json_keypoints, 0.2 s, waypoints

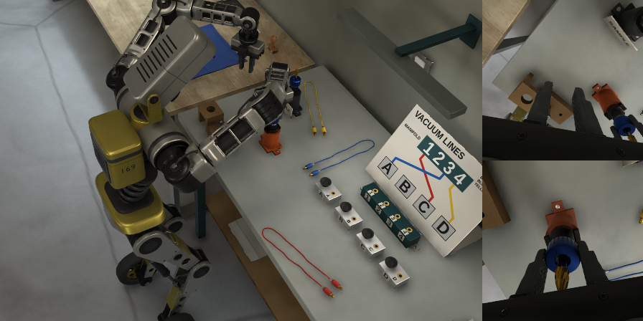R 502 -9 145, 0 0 -100, 100 -4 0, 40. L 502 191 227, 0 0 -100, 50 -87 0, 28. Base. Camera -364 -1154 1530, 36 55 -75, 86 -50 4
{"right": {"points": [502.2, -9.4, 264.8, 472.2, -7.6, 144.7, 532.5, -10.3, 144.8]}, "left": {"points": [502.3, 190.7, 347.4, 514.0, 169.9, 227.3, 490.0, 211.8, 227.4]}, "base": [0.0, 0.0, 0.000]}

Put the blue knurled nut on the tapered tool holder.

{"right": {"points": [502.1, -10.6, 262.0, 477.8, -4.5, 142.0, 526.7, -15.7, 142.0]}, "left": {"points": [502.5, 190.2, 347.1, 514.1, 169.5, 227.0, 490.2, 211.4, 227.2]}, "base": [-0.1, 0.0, 0.000]}
